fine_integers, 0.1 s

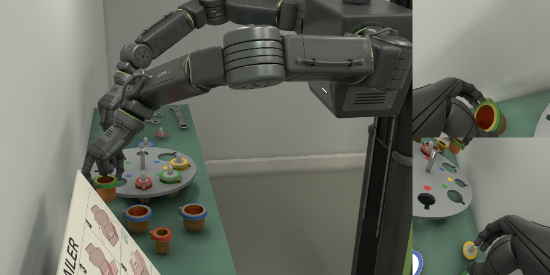R 602 -199 865, -1 1 -100, 72 70 0, 24, tips 12 21 104, 20 58 105, 6 58 105, -8 34 56, -18 33 50. L 615 161 899, 0 1 -100, -88 -48 -1, 43, tips 12 -11 104, 20 -67 105, 5 -67 105, -8 -35 47, -18 -35 43. Base. Camera 539 1175 1419, -12 -91 -39, -99 13 1
60152,-19934,86509,-12184,-28871,-69,2426,1246,2095,10432,1996,5788,10519,555,5772,10522,-805,3373,5554,-1793,3301,4998,61458,16091,89945,-26935,15951,58,4285,1232,-1121,10443,1999,-6675,10527,496,-6657,10501,-808,-3517,4748,-1836,-3467,4287,0,0,0

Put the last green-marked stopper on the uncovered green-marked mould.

61787,-23331,84103,-13098,-28573,19,2448,1256,2100,10433,1994,5795,10517,558,5779,10519,-805,3374,5559,-1776,3304,5008,60890,9855,89970,-25665,18060,10,2791,1356,-2708,10249,1881,-5843,10423,496,-5937,10309,-818,-3457,4811,-1814,-3487,4258,-1,-2,2
